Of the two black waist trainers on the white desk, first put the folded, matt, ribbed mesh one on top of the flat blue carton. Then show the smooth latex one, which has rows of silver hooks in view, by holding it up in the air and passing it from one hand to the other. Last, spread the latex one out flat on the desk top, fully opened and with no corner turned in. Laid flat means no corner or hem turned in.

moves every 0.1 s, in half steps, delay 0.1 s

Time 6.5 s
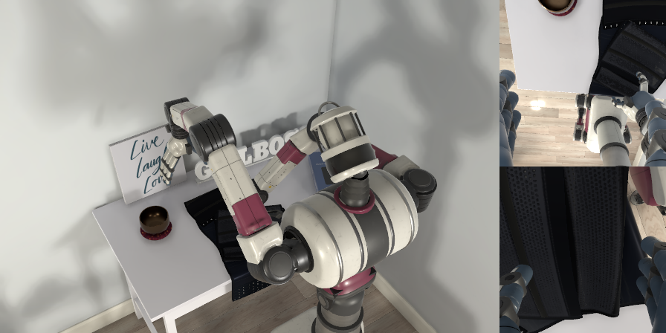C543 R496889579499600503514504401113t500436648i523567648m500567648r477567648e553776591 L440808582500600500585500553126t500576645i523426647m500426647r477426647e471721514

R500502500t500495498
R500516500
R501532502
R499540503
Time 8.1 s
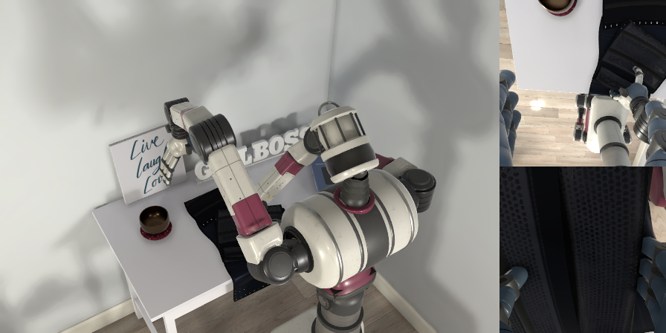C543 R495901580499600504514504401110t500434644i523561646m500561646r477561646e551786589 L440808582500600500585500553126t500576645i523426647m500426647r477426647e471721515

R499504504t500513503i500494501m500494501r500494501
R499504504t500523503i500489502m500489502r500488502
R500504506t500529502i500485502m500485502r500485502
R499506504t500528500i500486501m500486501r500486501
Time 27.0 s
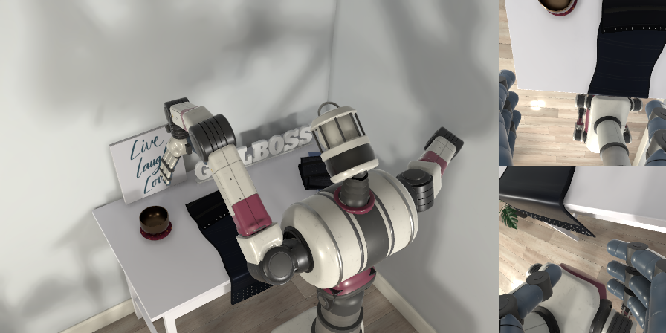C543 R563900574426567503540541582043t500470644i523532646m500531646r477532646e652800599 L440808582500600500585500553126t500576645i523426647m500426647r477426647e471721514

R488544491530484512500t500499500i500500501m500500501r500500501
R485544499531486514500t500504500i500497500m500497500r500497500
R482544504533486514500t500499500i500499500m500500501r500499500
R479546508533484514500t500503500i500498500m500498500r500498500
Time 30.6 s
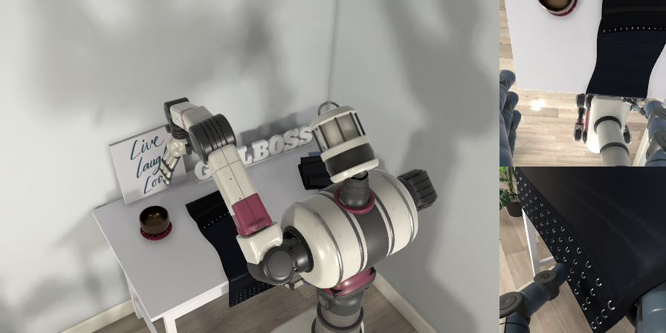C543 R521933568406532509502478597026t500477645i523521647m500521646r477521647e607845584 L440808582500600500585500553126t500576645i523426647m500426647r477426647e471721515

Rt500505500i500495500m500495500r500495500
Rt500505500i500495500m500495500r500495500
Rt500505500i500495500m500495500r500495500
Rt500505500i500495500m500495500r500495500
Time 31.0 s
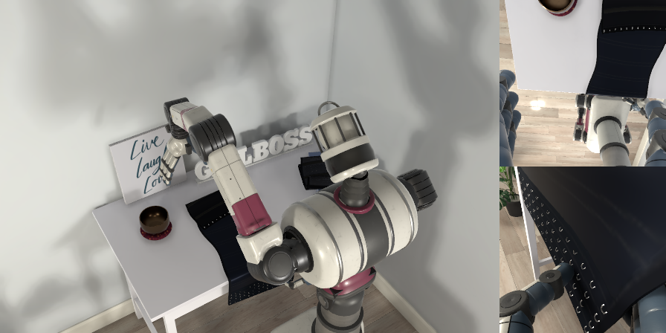C543 R521933568406532509502478597015t500482645i523515647m500516646r477515647e607845584 L440808582500600500585500553126t500576645i523426647m500426647r477426647e471721515

Rt500505500i500495500m500495500r500495500
Rt500505500i500495500m500495500r500495500
Rt500505500i500495500m500495500r500495500
Rt500505500i500495500m500495500r500495500
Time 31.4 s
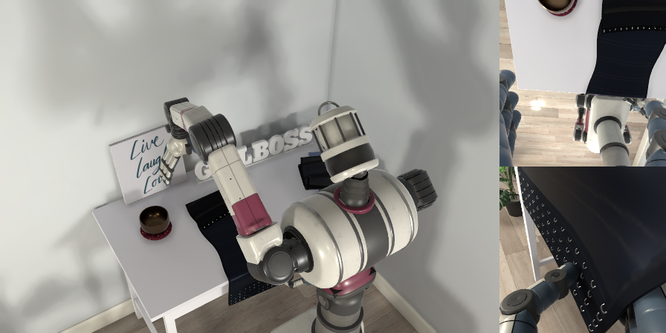C543 R521933568406532509502478597005t500488645i523510647m500510647r477510647e607845584 L440808582500600500585500553126t500576645i523426647m500426647r477426647e471721515

Rt500505500i500495500m500495500r500495500
Rt500506500i500494500m500494500r500495500
Ri500494500r500494500
Rt500503499i500497500m500497499r500497500
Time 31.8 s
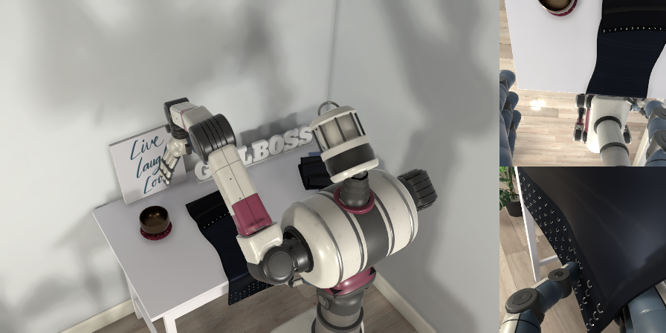C543 R521933568406532509502478597001t500489646i523505647m500508648r477504647e607845584 L440808582500600500585500553126t500576645i523426647m500426647r477426647e471721515

R500500500t500513494i500494497m500491496r500494497
Rt500522489i500489495m500486494r500490495
Rt500528484i500486493m500482492r500487493
Rr500490495
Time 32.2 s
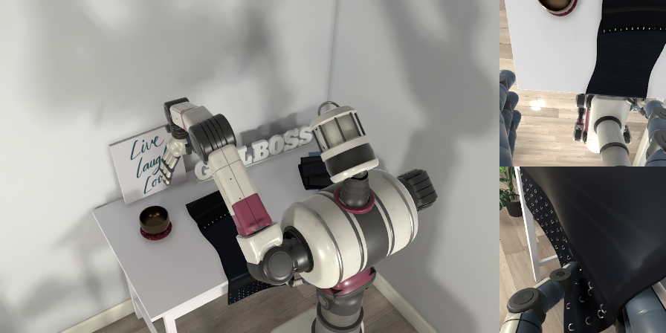C543 R521933569406532509502478597000t500492646i523500646m500509648r477497644e607845584 L440808582500600500585500553126t500576645i523426647m500426647r477426647e471721515

Ri500491495r500495497
R500500500
hold
hold
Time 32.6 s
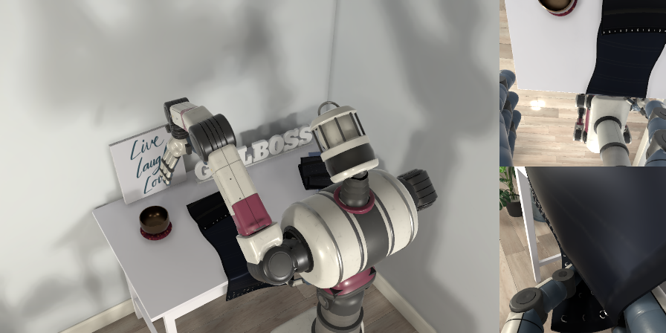C543 R521933568406532509502478597000t500494645i523496644m500510649r477491641e607845584 L440808582500600500585500553126t500576645i523426647m500426647r477426647e471721515

R510474480487504500500
R520448461475508501500
R523432458469510503500
R515426465467510503500
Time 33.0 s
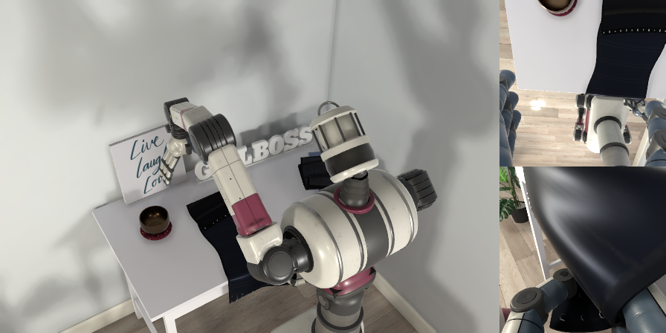C543 R523926563406533509506490599000t500495645i523491641m500511649r477491641e611842587 L440808582500600500585500553126t500576645i523426647m500426647r477426647e471721515

R501414485467508502500e540456534
R486400507465504498500e535440545
R476394522467500497500e527428550
R472394527469498496500e520424548 L498498501502498499500t500498500i500501500m500501500r500501500
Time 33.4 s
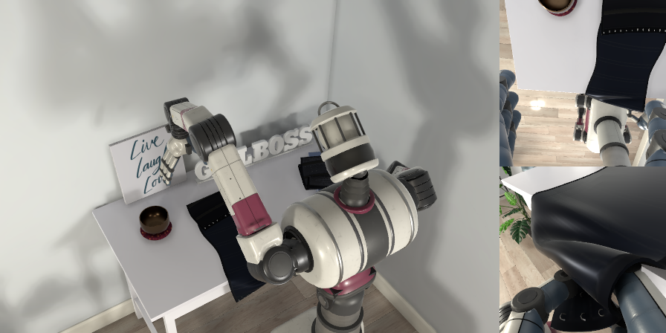C543 R523907561407536506512514598000t500496644i523490641m500512649r477491641e620832594 L440808582500600500585500553126t500576645i523426647m500426647r477426647e471721515

R469396532469498496500 L486488497507492489500t500494502i500503501m500503501r500503501
R469396532468500495500 L472476493511484479500t500497500i500503500m500503500r500503500
R469396532468500495500 L463470492514478474500t500496502i500502501m500502501r500502501
R469398532469500496500 L466470493513478472500t500489503i500506502m500506502r500506502
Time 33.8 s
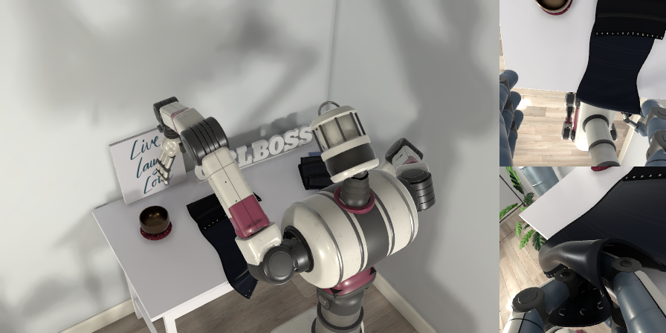C543 R517884568409541497513536592000t500497644i523490641m500512649r477491641e623815604 L436804581510599506580488559125t500572646i523429647m500429647r477429647e466721511

R470398534469500496500 L468468495513480472500t500497499i500504499m500504499r500504499
R469396532468498495500 L468468493514480474500t500499498i500503499m500503499r500503499
R469396532468498495500t500520487 L465470491514478474500t500502497i500501498m500501498r500501498
R469396532469500496500 L465470491513478472500t500500498i500503499m500503499r500503499
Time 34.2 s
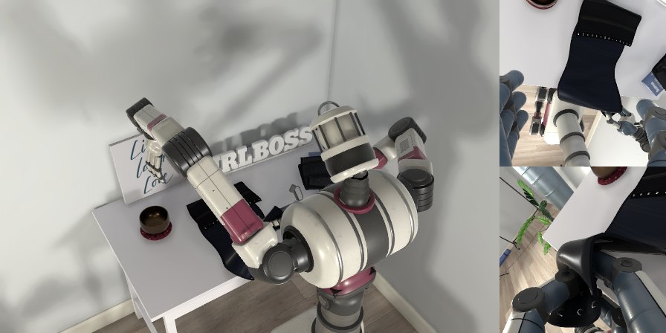C543 R511865574410542488514554583000t500497644i523491641m500513649r477491641e624798610 L430798580526595517567469567115t500567646i523434647m500434647r477434647e456724504

R470396530469500496500 L468470493513478472500t500498500i500504500m500504500r500504500
R470396530468500495500 L468470493514478474500t500496500i500505500m500505500r500505500
R472396529468500495500 L470470494516478473500t500496500i500505500m500505500r500505500
R473394527469502496500 L474470492516480473500i500505500m500505500r500505500
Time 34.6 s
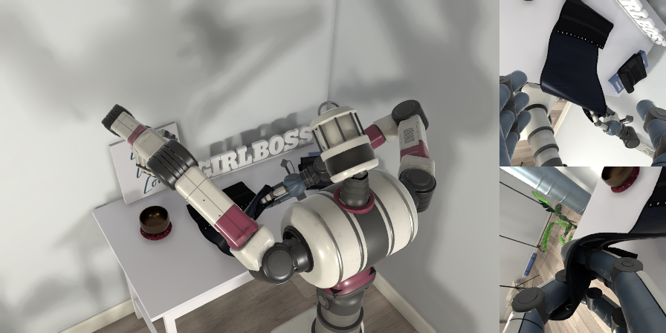C543 R504840581412542477518573566000t500497644i523493642m500513649r477491641e624782612 L423791579542584534545448573110t500565645i523438647m500438647r477438647e447728497

R475394524471506502500 L478470493513480472500t500497500i500504500m500504500r500504500
R473396520476514509500 L483470493513478472500t500497500i500505500m500505500r500505500
R475396518478520515500 L487470494514478474500t500497500
R478394515481524518500 L489468493516478473500t500493500i500505500m500505500r500505500
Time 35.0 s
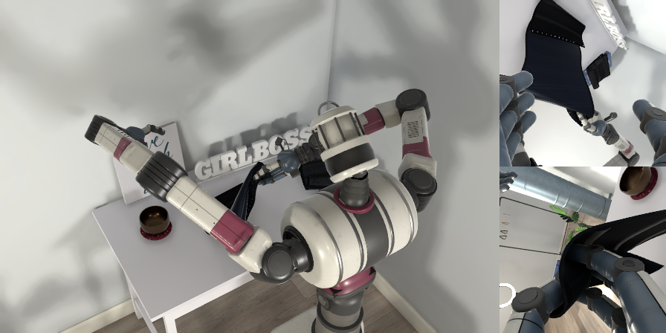C543 R498818586410535475520585548000t500497644i523494643m500513650r477491641e624770611 L418784578551570550521434572100t500562645i523444646m500444646r477444646e441731490

R479392514481528518500 L494468494516478473500t500496500i500504500m500504500r500504500
R479392512479528518500 L498468494513480472500t500493500i500505500m500505500r500505500
R479394508480528520500e499474496 L504466494513480472500t500497500i500504500m500504500r500504500
R479394508482528519500e488472496 L509464495514478474500t500493500i500505500m500505500r500505500
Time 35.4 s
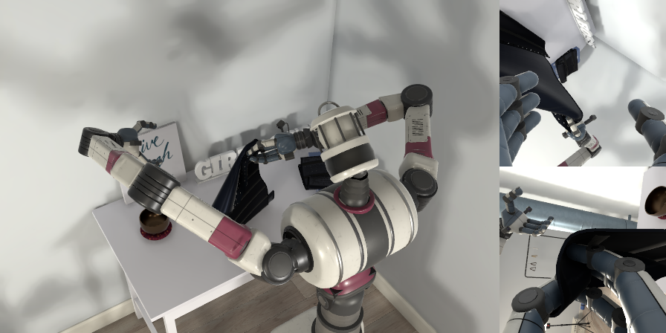C543 R493795589403521490517594530000t500497644i523494643m500513650r477491641e626765610 L417777577554554565496425566090t500556645i523449646m500449646r477449646e438732481

R477390506482528519500e482466496 L515460495516478473500t500497500i500503500m500503500r500503500
R477392508481528518500 L519458495516478473500t500490500i500507500m500507500r500507500
R477394508481528518500 L525458497514478474500t500497500i500505500m500505500r500505500
R480394509482528519500 L531460497513480472500t500493500i500505500m500505500r500505500
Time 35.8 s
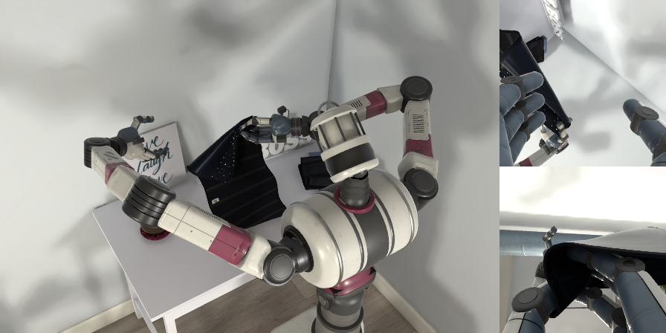C543 R488771591401508508509599514000t500497644i523494643m500513650r477491641e622757609 L421768576551535578470422554078t500550645i523454646m500454646r477454646e436731469

R479392508482528519500 L538458495513480472500t500499500i500502500m500502500r500502500e497506433
R477392506481528518500 L545458494514480474500t500491500i500506500m500506500r500506500e498510430
R477392506481528518500 L549456495516478473500t500497499i500505500m500505500r500505500
R477392508482528519500 L551456499516478473500t500493499i500505500m500505500r500505500
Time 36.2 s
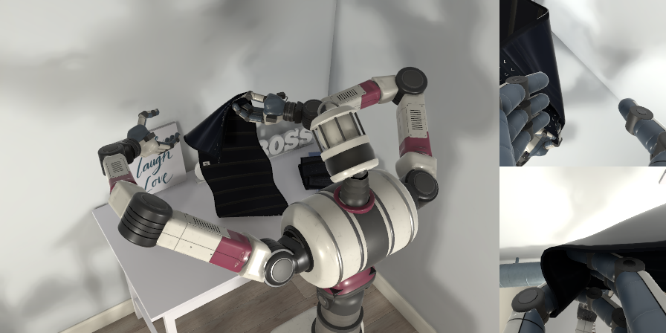C543 R483748593404498528497600498000t500498644i523495643m500513650r477491641e615747606 L429758576543517589447425540069t500545645i523459646m500459646r477459646e436731455

R477392508482528519500 L553456500514480474500t500496500i500504500m500504500r500504500
R479398506481526518500 L555456499514480474500t500495500i500505500m500505500r500505500
R482412504486522514500 L554456497516480473500t500495500i500505500m500505500r500505500
R489430504491514510500 L555458499514480474500t500495500i500505500m500505500r500505500
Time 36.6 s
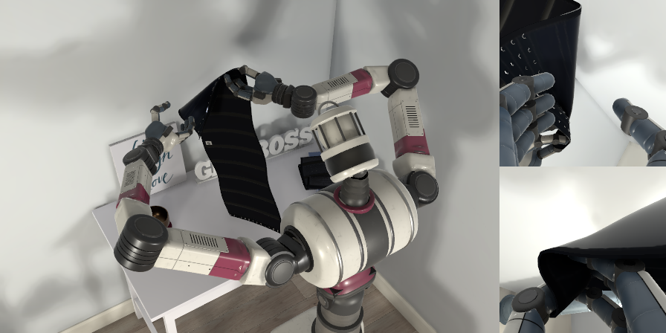C543 R479726595412492546483597485000t500498644i523494643m500513650r477491641e605736600 L440748576530499595428434522058t500540645i523464646m500464646r477464646e435737444

R494454502496508506500 L546472504510488480500t500495500i500505500m500505500r500505500
R499474503 L526484501504492488500t500495500
R500482500 L514490497504494492500t500499500i500501500m500501500r500501500
R499482498 L515490495504494494500t500492499i500504500m500504500r500504500
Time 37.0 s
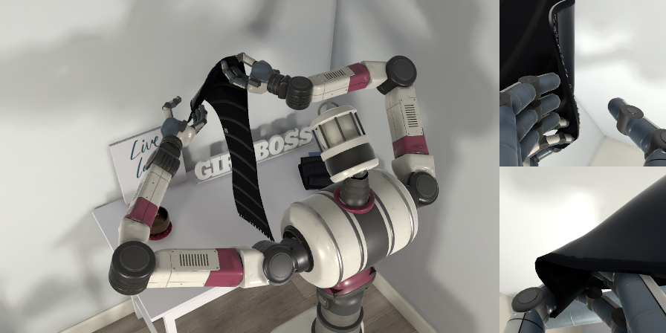C543 R478718596415491551479596483000t500498643i523494643m500513650r477491641e601730597 L448743577521491597419443512049t500536645i523469646m500469647r477469647e427757441

R500482500 L511484496506492494500t500497500i500501500m500501500r500501500e484562514
R501482502 L510482498505494492500t500494500i500503500m500503500r500503500e490540514
R501484502 L510484498505494492500t500501500i500499500m500499500r500499500
R499490498 L509488497505496496500
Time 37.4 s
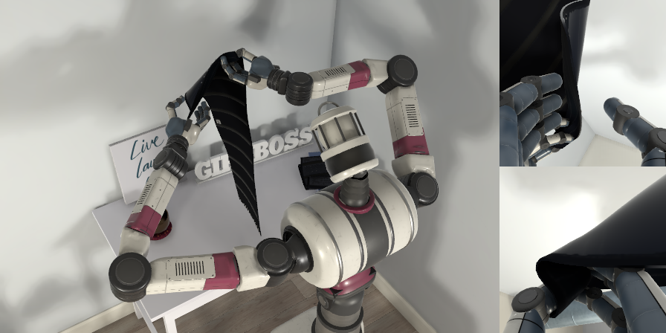C543 R478714596415491551479596483000t500498643i523494643m500513650r477491641e601729596 L451740576515487598415448506042t500530645i523471647m500471647r477471647e423770445

Lt500502500
R502498499 L502498499502500499500
hold
hold
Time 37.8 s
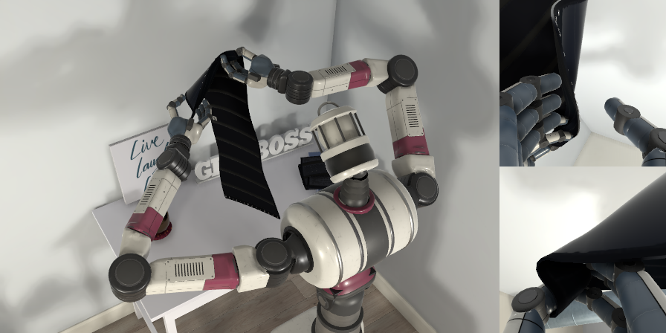C543 R478713596415491551479596483000t500498643i523494643m500513650r477491641e601729595 L451739576513485598414449504044t500532645i523470647m500470647r477470647e423772446

hold
hold
hold
L500500500
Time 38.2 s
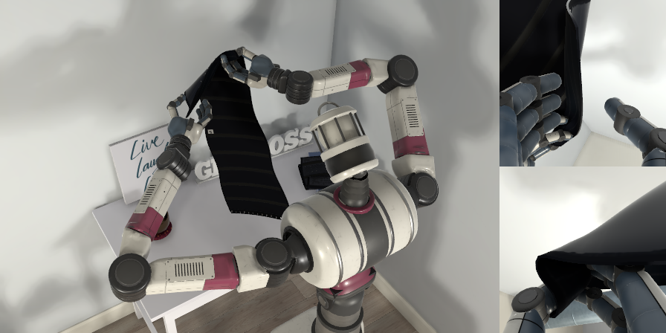C543 R478713596415491551479596483000t500498643i523494643m500513650r477491641e601729595 L451739576513485598414449504044t500532645i523470647m500470647r477470647e423772446

hold
hold
hold
hold
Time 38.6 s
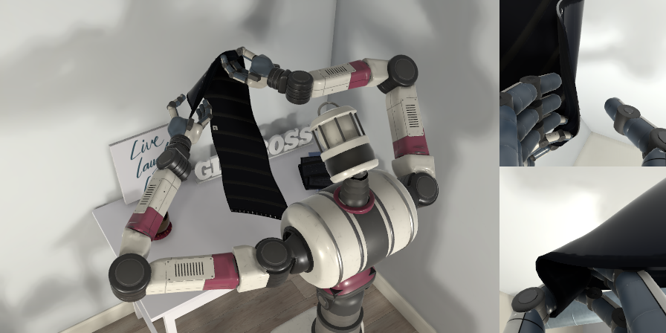C543 R478713596415491551479596483000t500498643i523494643m500513650r477491641e601729595 L451739576513485598414449504044t500532645i523470647m500470647r477470647e423772446

hold
hold
hold
hold
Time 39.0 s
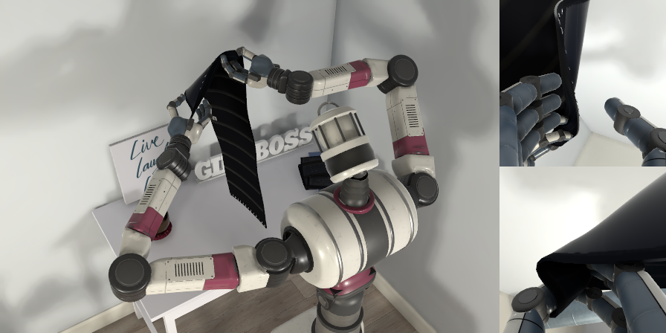C543 R478713596415491551479596483000t500498643i523494643m500513650r477491641e601729595 L451739576513485598414449504044t500532645i523470647m500470647r477470647e423772446

hold
hold
hold
hold
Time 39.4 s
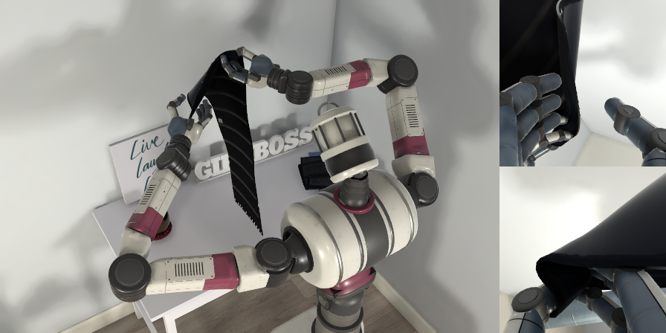C543 R478713596415491551479596483000t500498643i523494643m500513650r477491641e601729595 L451739576513485598414449504044t500532645i523470647m500470647r477470647e423772446

hold
hold
hold
hold
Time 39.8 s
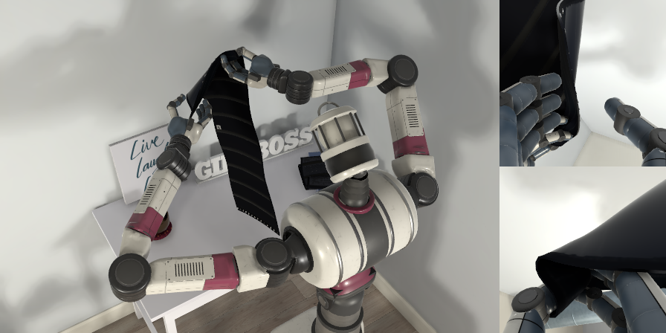C543 R478713596415491551479596483000t500498643i523494643m500513650r477491641e601729595 L451739576513485598414449504044t500532645i523470647m500470647r477470647e423772446

hold
hold
hold
hold
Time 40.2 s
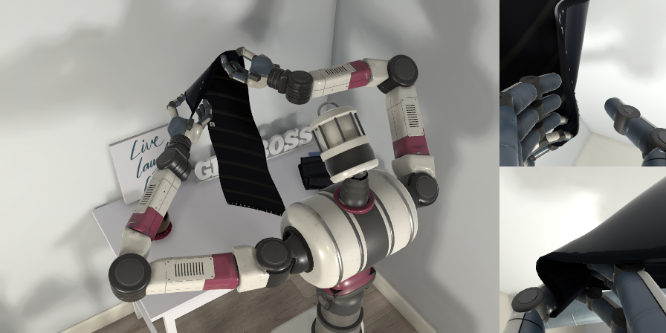C543 R478713596415491551479596483000t500498643i523494643m500513650r477491641e601729595 L451739576513485598414449504044t500532645i523470647m500470647r477470647e423772446

hold
hold
hold
hold
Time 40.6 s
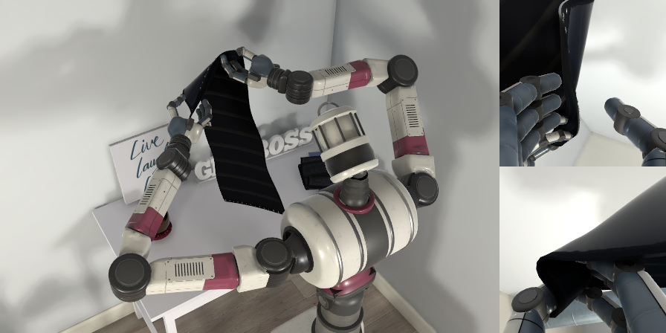C543 R478713596415491551479596483000t500498643i523494643m500513650r477491641e601729595 L451739576513485598414449504044t500532645i523470647m500470647r477470647e423772446

hold
hold
hold
hold
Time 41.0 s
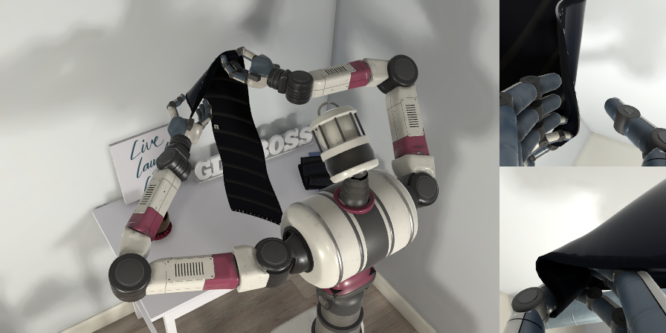C543 R478713596415491551479596483000t500498643i523494643m500513650r477491641e601729595 L451739576513485598414449504044t500532645i523470647m500470647r477470647e423772446

hold
hold
hold
hold
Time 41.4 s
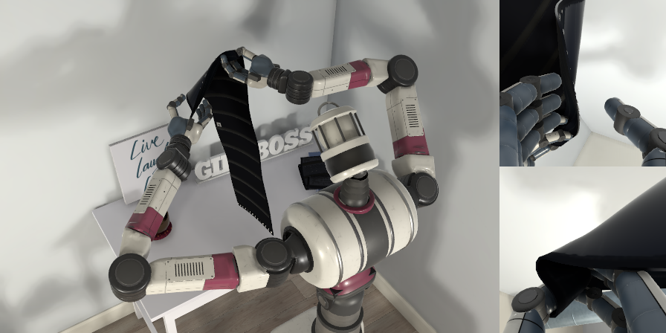C543 R478713596415491551479596483000t500498643i523494643m500513650r477491641e601729595 L451739576513485598414449504044t500532645i523470647m500470647r477470647e423772446

hold
hold
hold
hold
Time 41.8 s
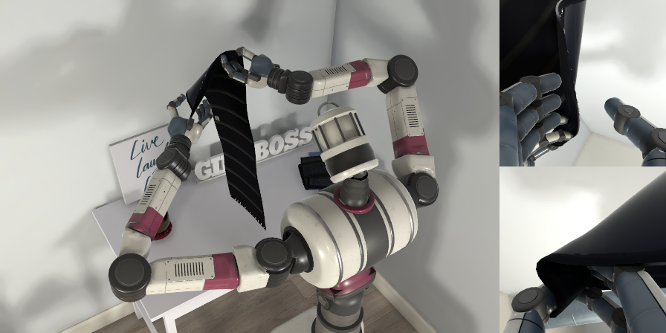C543 R478713596415491551479596483000t500498643i523494643m500513650r477491641e601729595 L451739576513485598414449504044t500532645i523470647m500470647r477470647e423772446

hold
hold
hold
hold
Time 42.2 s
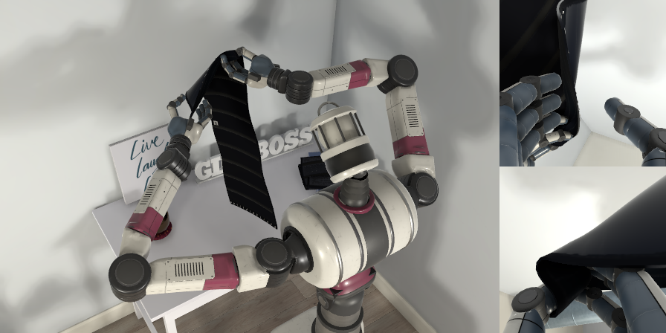C543 R478713596415491551479596483000t500498643i523494643m500513650r477491641e601729595 L451739576513485598414449504044t500532645i523470647m500470647r477470647e423772446

hold
hold
hold
hold
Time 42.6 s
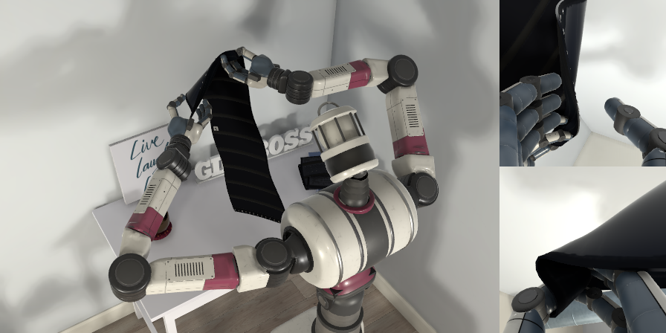C543 R478713596415491551479596483000t500498643i523494643m500513650r477491641e601729595 L451739576513485598414449504044t500532645i523470647m500470647r477470647e423772446

hold
hold
hold
hold
